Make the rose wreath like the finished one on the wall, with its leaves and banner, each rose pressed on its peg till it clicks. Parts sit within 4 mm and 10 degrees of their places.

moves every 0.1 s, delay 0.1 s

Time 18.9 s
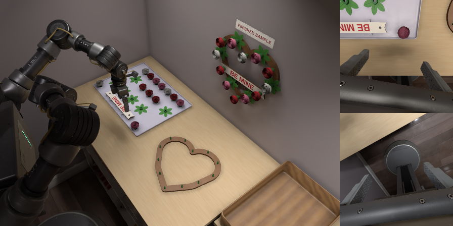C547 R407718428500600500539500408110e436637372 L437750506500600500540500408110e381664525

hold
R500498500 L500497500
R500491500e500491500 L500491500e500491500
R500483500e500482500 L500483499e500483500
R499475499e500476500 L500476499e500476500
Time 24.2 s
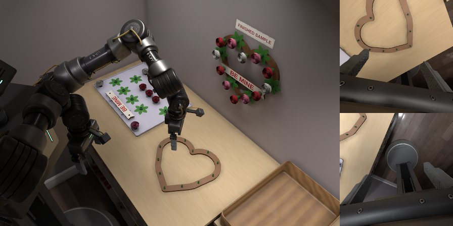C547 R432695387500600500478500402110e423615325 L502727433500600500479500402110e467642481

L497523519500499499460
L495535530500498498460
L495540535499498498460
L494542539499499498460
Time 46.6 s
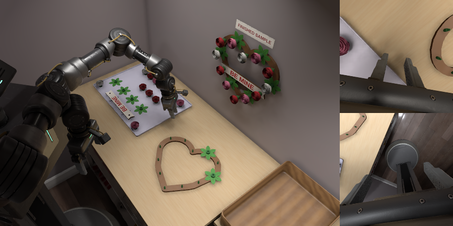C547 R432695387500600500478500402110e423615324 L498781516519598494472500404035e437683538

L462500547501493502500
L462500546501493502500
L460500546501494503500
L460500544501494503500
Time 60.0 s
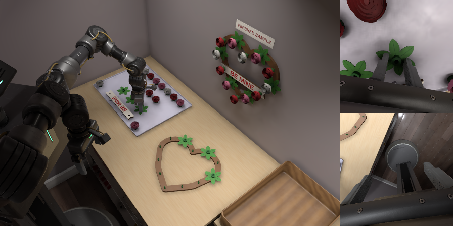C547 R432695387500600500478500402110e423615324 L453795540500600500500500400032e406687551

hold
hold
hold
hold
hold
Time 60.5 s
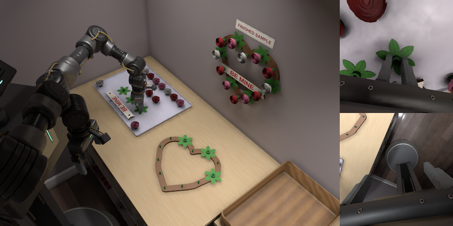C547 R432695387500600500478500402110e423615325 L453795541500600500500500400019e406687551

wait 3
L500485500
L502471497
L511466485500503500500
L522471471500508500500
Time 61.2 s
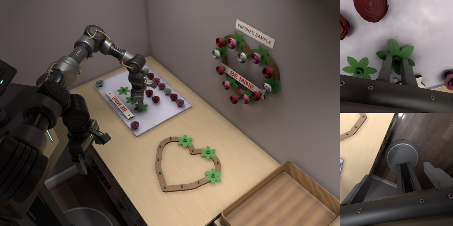C547 R432695387500600500478500402110e423615325 L453790540500600500500500400018e403686551

L530481460500511500500
L534491454500512500500
L533497452500513501500
L532499452500513500500
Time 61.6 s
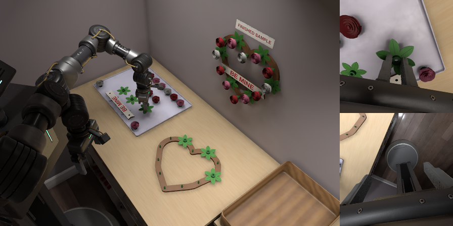C547 R432695387500600500478500402110e423615325 L463781526500600500487500401018e414685549

L531500450499512500500
L530500449499512500500
L528500449500512500500
L528499448500512499500
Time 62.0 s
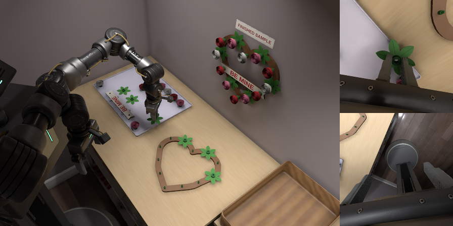C547 R432695387500600500478500402110e423615325 L476781506500600500470500405018e434684539

L527499449500512500500e544498465
L525500449500512500500e541498463
L524500447500512500500e539500460
L523500447500512500500e536499458
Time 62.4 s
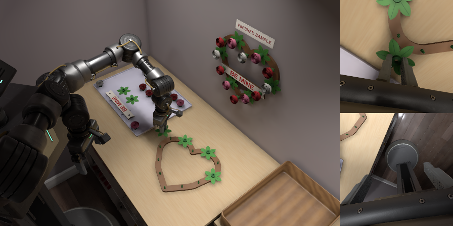C547 R432695387500600500478500402110e423615325 L487781485500600500454500411018e452684525

L522499446499512500500
L521499446500512499500
L520500445500512499500
L518500446500511500500
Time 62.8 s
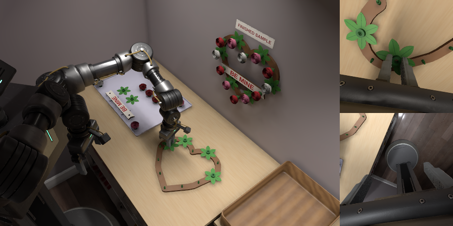C547 R432695387500600500478500402110e423615325 L496781463500600500439500421018e466684507

L517499444499511500500
L516499443500512500500
L515500443500512499500e518500445
L513502445500511499500e513499446
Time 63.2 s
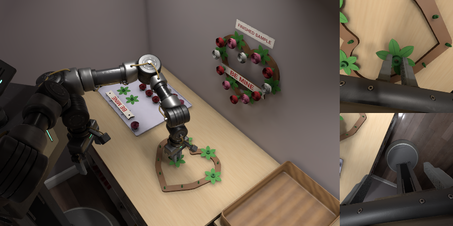C547 R432695387500600500478500402110e423615325 L503781440500600500427500431018e475686487

L510505451500510500500
L508508457500509500500
L505512470500507500500
L503512483
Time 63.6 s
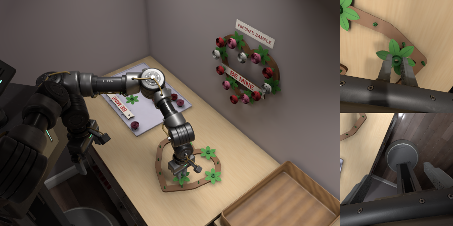C547 R432695387500600500478500402110e423615325 L507783420499600500418500443018e479687466

L501508493499502499500
hold
L500500500500500500500
hold
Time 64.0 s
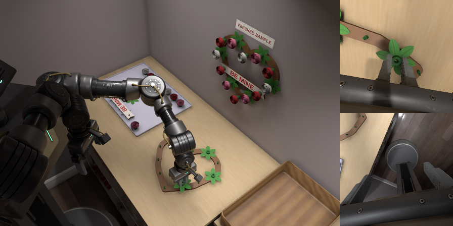C547 R432695387500600500478500402110e423615325 L508787415500600500416500446018e479689461

hold
hold
L500503500
L499506500
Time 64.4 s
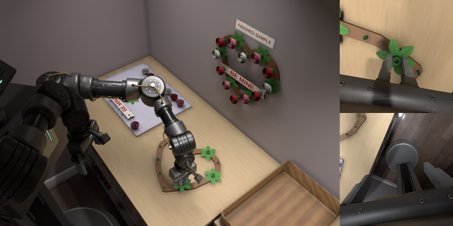C547 R432695387500600500478500402110e423615325 L508787415500600500416500446018e479689460

L499509500
L499509500
L500508500
L500507500
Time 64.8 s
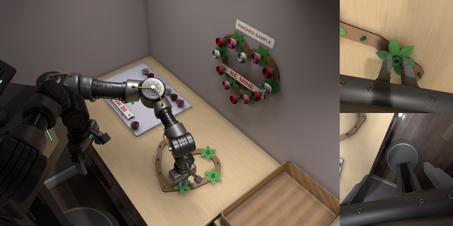C547 R432695387500600500478500402110e423615325 L508790415500600500416500446018e479692460

hold
hold
hold
hold
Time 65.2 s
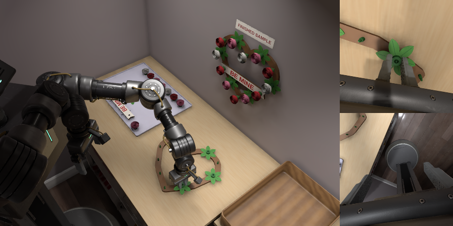C547 R432695387500600500478500402110e423615325 L508791415500600500416500446018e479693459

L499500501
L499498501
hold
hold
L500501500
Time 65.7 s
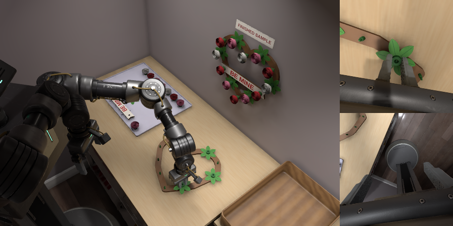C547 R432695387500600500478500402110e423615325 L508791415500600500416500446018e479692460

L500503500
L500503500
hold
hold
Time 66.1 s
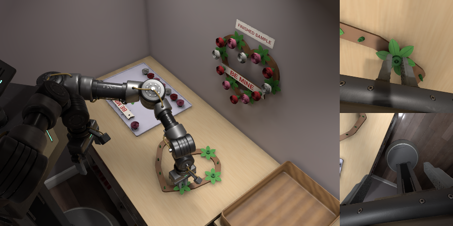C547 R432695387500600500478500402110e423615325 L508791415500600500416500446018e479693460

hold
L500504500
L500508500500500500513
hold
L500502500
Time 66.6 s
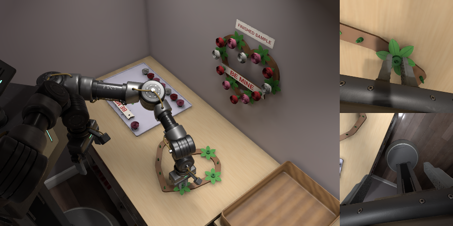C547 R432695387500600500478500402110e423615325 L508794415500600500416500446018e478694459

L500500500
L500498500
L501486503
L503473508500499500500
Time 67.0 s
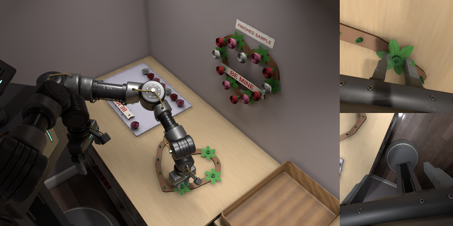C547 R432695387500600500478500402110e423615325 L508793415500600500416500446031e478694459

L508470525500497500500e501478524
L512476542500496500503e499481534
L513485554500495500500e497486540
L512492557500494500500e493491541
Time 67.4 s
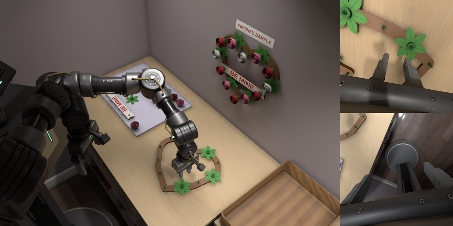C547 R432695387500600500478500402110e423615324 L512782427500600500418500442034e479687468

L510497559500494500500e492495541
L507499558500494500500e490498540
L503500558500494500500e488498540
L500500559500494500500e486499540
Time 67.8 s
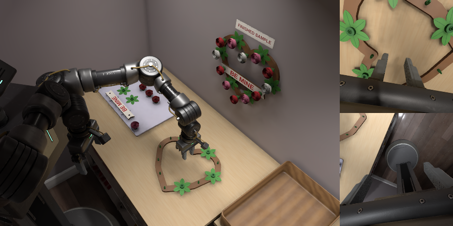C547 R432695387500600500478500402110e423615324 L515781451500600500424500436034e475684485

L497500560500494500500e485498540
L495499559500493500500
L491500559500493500500
L488500558500493500500
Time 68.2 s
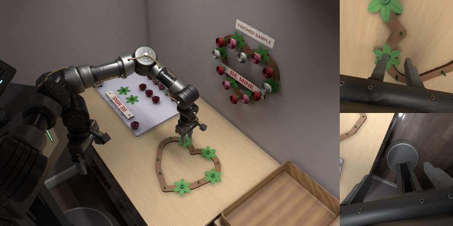C547 R432695387500600500478500402110e423615324 L514781475500600500430500429034e469683502

L485500557501494500500
L482500556501494500500
L478500554500494500500e472497535
L475500554500493500500e471496535
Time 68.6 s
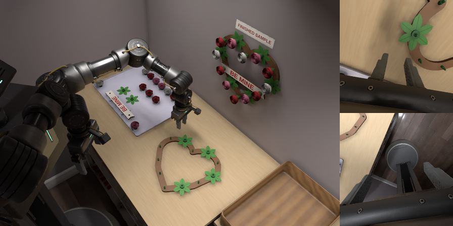C547 R432695387500600500478500402110e423615324 L508781498500600500436500423034e459683517

L472499552500493500500
L470499550500493500500
L466500548500494500500
L464500547500494500500
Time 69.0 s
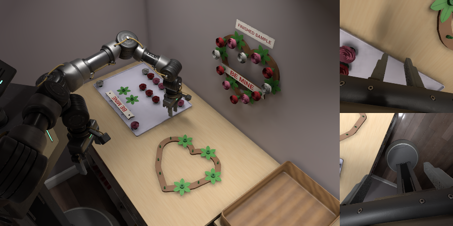C547 R432695387500600500478500402110e423615324 L496781520500600500444500417034e446683531

L461500544500493500500
L459499542501493500500
L456499539501493500500
L454500536500493500500
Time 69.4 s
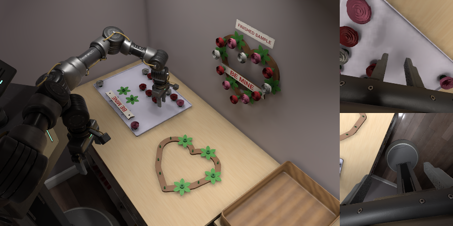C547 R432695387500600500478500402110e423615324 L480781538500600500452500412034e429684542

L451500534500493500500
L449500532500493501500
L449500528500494501500
L448501525500494500500e447509509
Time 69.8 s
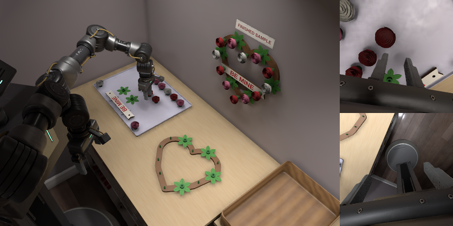C547 R432695387500600500478500402110e423615324 L461781552500600500461500408034e408685550

L451502520500494500500e450509506
L456505515500494500500e458504503
L467507511e472497501
L479507507500498500500
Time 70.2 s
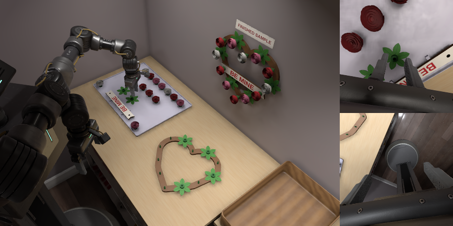C547 R432695387500600500478500402110e423615324 L441783559500600500469500405034e389688553

L491505503
hold
hold
hold
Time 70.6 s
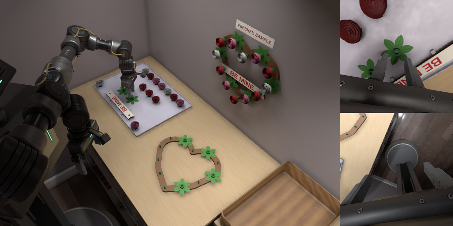C547 R432695387500600500478500402110e423615325 L438784561500600500469500405034e384687553

L500507499
L500515499
L500521499
L500522500
